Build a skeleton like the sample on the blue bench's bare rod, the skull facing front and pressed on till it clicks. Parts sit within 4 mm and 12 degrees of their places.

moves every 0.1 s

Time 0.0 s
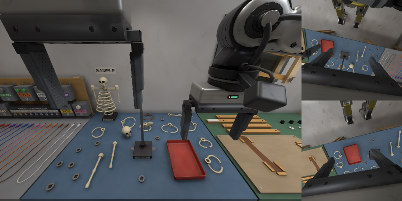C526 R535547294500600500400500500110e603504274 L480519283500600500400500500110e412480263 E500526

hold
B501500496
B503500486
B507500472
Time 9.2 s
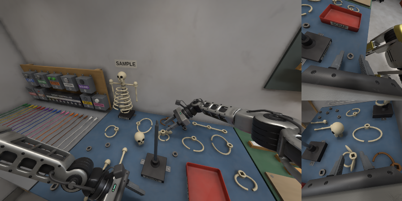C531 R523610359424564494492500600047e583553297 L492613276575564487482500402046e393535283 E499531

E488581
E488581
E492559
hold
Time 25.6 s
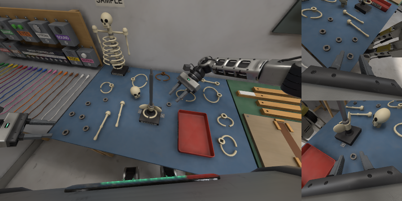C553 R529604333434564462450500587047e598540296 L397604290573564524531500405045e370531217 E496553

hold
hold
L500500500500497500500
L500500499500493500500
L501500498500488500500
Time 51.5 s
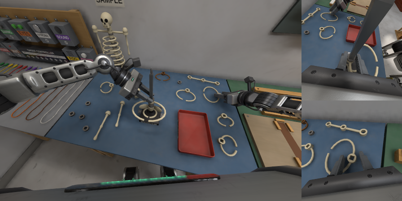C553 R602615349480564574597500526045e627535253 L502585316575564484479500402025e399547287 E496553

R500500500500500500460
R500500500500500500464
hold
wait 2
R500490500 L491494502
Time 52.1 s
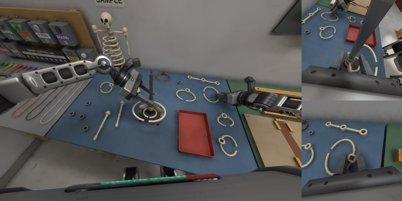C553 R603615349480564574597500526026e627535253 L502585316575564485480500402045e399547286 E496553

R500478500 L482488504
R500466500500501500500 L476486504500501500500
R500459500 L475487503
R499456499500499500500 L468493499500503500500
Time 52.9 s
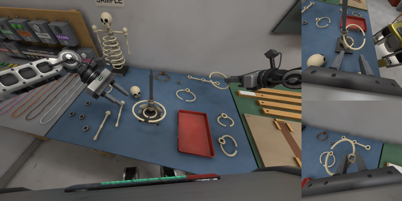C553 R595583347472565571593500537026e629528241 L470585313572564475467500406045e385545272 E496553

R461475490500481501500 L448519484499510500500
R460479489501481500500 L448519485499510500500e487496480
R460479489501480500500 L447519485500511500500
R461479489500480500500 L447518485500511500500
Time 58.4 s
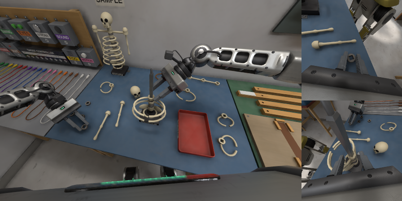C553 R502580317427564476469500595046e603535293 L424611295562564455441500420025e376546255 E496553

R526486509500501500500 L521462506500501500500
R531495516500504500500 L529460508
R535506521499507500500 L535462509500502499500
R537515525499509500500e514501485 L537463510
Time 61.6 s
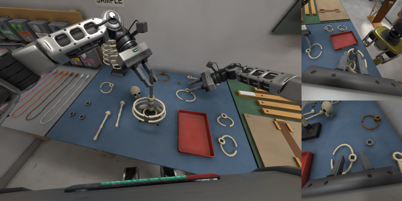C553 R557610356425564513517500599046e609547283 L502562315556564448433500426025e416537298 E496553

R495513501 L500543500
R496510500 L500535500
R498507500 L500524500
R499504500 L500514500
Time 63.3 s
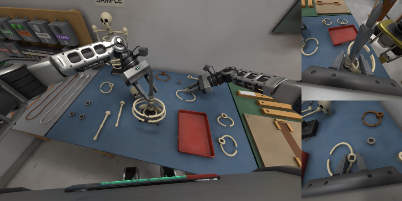C553 R555615357425564513517500599027e607550284 L502579315557564448433500426045e416544297 E496553

R500490500 L494494506
R498477499e508485497 L486488512
R493463495500499500500e512477495 L480485515
R487455490500497500500 L476487515
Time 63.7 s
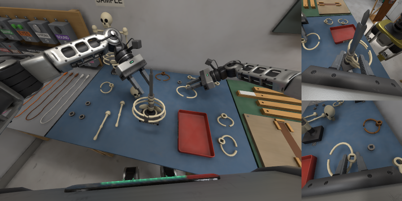C553 R553604355425564512516500599027e611544283 L495574320557564448433500426045e414542297 E496553

R482451487499497500500 L466497509501501501500
R478450485499496500500 L456508502502501502500
R476450483500496501500 L449516497502502502500
R476451482500496501500 L447519494502502503500
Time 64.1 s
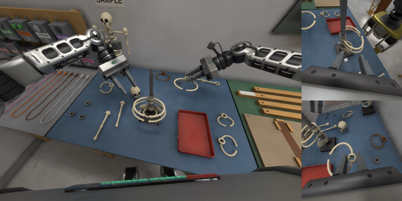C553 R544582348424564508511500599027e615535280 L476578321554567449431500427045e405542292 E496553

R477451483500496500500 L446520493502502503500
R477451483500495500500 L446520493502502503500e474499480
R476451483500495500500 L446521494502502503500
R476451483500496501500e497482504 L447520494503502503500
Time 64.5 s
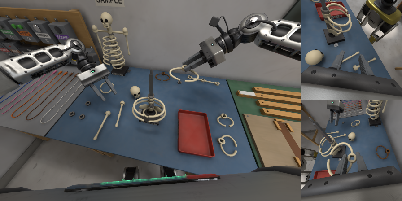C553 R535564342424565504505500600027e616529279 L456586319551570450430500429045e394542283 E496553

R474453482500496501500e495481506 L447520494503502502500
R471457480500496500500 L446520493502503502500
R465466476499496500500 L446521494502502503500
R460474472 L447520494502502503500
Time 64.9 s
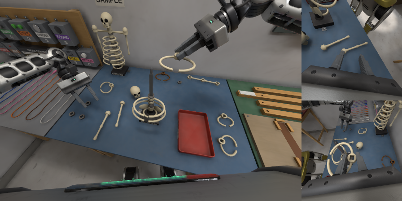C553 R522546333424565499499500600027e614521282 L433594316547574451428500431045e386543275 E496553

R457486469500497501500 L449521494502502503500
R456494469 L452520494502502502500
R461500473500498500500 L463516495502501502500
R469503478e488491511 L475511497
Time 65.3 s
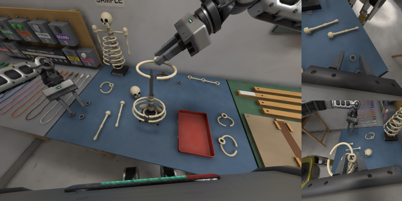C553 R504542321424565497496500600027e609518287 L413602314544576452426500433045e383544270 E496553

R481503487e492494507 L486506499
R491502493500499501500e496497503 L494503500
R497501498
L500500500
R500500500 L500500500
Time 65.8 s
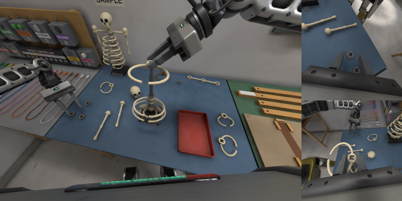C553 R499543317423564496495500600027e606516289 L409604313543577453426500433045e383544269 E496553

hold
R500501500
R500509500 L501503499
R501518500 L502507498
R501523500 L504512496
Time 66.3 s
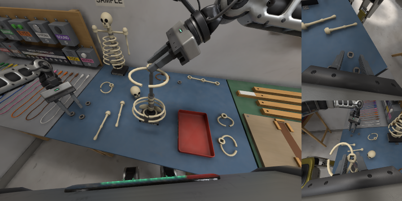C553 R499547317423564496495500600027e606518289 L409605313543577453426500433045e383545269 E496553

R500525500 L505515495
R500535500 L505516495
R500545500 L504515495
R500548500 L503513497
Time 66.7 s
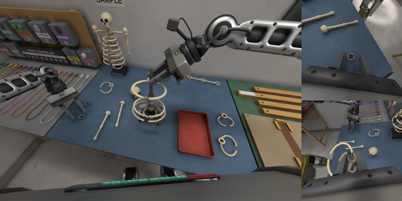C553 R499559317423564496495500600027e607524290 L411611311543577453426500433045e383547269 E496553

R500544500 L502510498
R500532500e498510502 L501507499
R500519500 L500504499
R500508500500500499500
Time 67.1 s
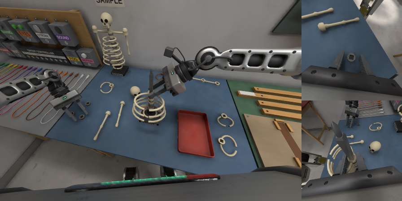C553 R499576317423564496495500600027e606530290 L412615310543577453426500433045e384548269 E496553

L500501500
hold
R500500500500500500520 L500500500500500500460
L500500500500500500460
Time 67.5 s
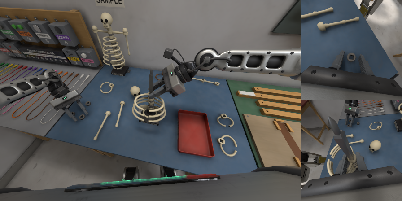C553 R499577317424564496495500600027e606530291 L412616310543577453426500433045e384549269 E496553

L500500500500500500461
hold
hold
hold
R509494500 L501491500
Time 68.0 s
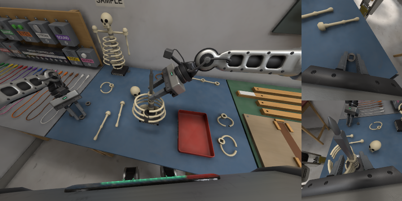C553 R499577317424564496495500600047e606530291 L412616310543577453426500433025e384549269 E496553

R518488501 L503479500
R525485503 L513467501500497500500
R527487506500501500500 L525461502500494500500e492484495
R529499517500504499500 L535461502500492500500
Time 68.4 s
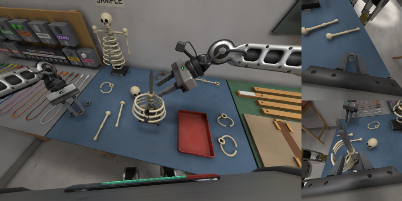C553 R508571318424564497496500600047e612529284 L417603311545577455429500430025e381543267 E496553

R530511530500506497500 L541463503500491499500
R530520538500507496500 L542464503499491499500
R530524542500508496500 L543464504499491499500
R530526543499509496500e496503505 L543464503500490499500
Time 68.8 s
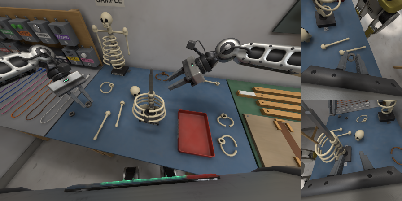C553 R521578333427568504506500600047e614531282 L435587312551577461439500421025e380539267 E496553

R530526543499510496500 L543464503500490500500
R530526543500509495500 L543464503500490500500
R531527543500509495500 L543465504500490499500
R531526543500509496500 L543465503500490499500e508489514
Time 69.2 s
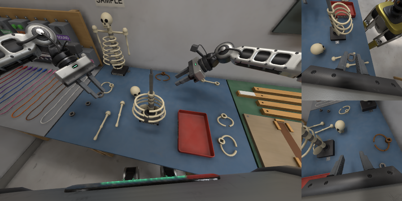C553 R534590351432572513519500598047e611534286 L454572313556577469451500413025e382536271 E496553

R530525543500509496500 L542464503499490500500e510487516
R529525542499509496500 L542464503499490500500e513484519
R528524539499507497500 L542465504500491499500
R522519530500505498500 L543465504500491500500
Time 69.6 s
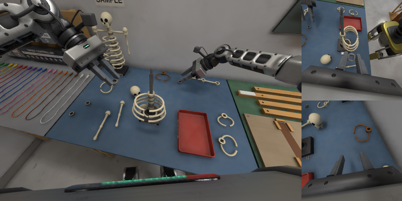C553 R547600369438576519530501595047e603539292 L472556314560577477464500407025e388529279 E496553

R515513521 L544465504500490500500
R508507512 L545469503500491500500
R504504506500501499500 L545475503500492499500
L541487503500494499500
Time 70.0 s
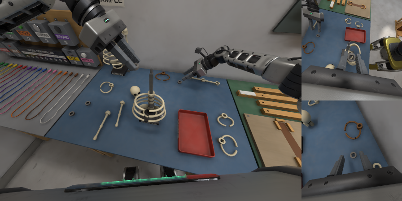C553 R551603375439576521532500595047e598542295 L489544315562577484475500403025e398522288 E496553

R500500501 L533498502
L521503501
L511503501
L504502500
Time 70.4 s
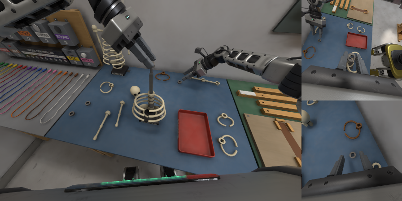C553 R551604375439577521533500594047e598542295 L502543316563576486479500402025e405520293 E496553

hold
hold
hold
L500509500
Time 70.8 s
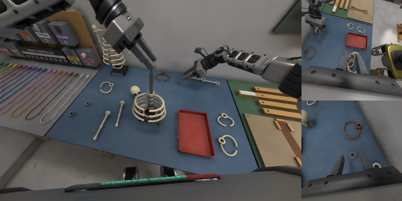C553 R551604375439577521533500594047e598542295 L502543316563576486479500402025e405521293 E496553

L500518500
L500522500
L499523500
L500531500e496510498
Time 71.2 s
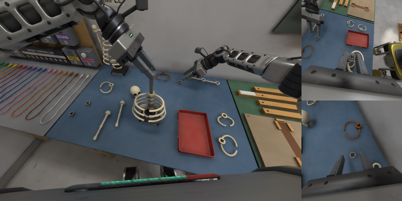C553 R551604375439577521533500594047e598542295 L502553316563576486479500402025e404525293 E496553

Re500499499 L500540500e497515498
L500542500
L500539500
L500528500
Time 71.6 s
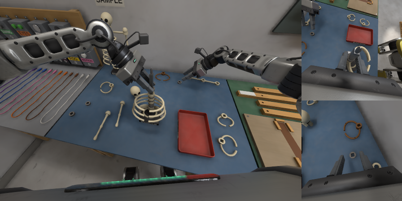C553 R551604375439577521533500594047e598542295 L502571316563576486478500402025e403533292 E496553

L500517500500499501520
L500507500
L500502500500500500500
L500500500
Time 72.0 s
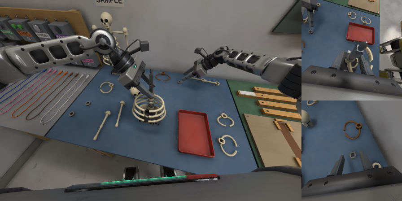C553 R551604375439577521533500594047e598542295 L502574316563577486479500402045e403535292 E496553

hold
hold
L492494502
L483489504
L476485505
